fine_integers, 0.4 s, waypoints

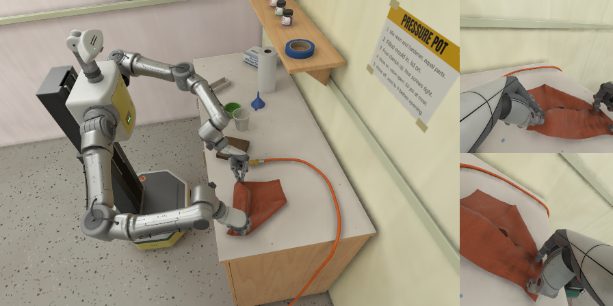R 587 -606 24, 0 0 -100, 95 -31 0, 22, tips 14 24 134, 16 79 136, 7 47 80, -11 44 71. L 620 -417 78, -1 -57 -82, -100 6 -3, 0, tips 17 -43 136, 23 -56 136, 7 -48 68, -11 -47 60. Camera 572 -1055 984, 1 65 -76, 99 -10 -7
58664,-60563,2402,25402,18433,0,2248,1424,2406,13375,1628,7855,13587,673,4693,8035,-1076,4371,7109,61991,-41691,7795,18124,-19447,6029,0,1706,-4272,13618,2282,-5586,13612,675,-4834,6771,-1083,-4723,5988

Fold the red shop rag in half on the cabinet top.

58766,-60574,2190,25401,18434,5,2184,1356,2340,13370,1630,7744,13487,668,4699,8052,-1074,4371,7119,61994,-41697,7793,18119,-19442,6030,0,1960,-6515,12864,2106,-3898,12940,673,-4832,6780,-1082,-4731,5990
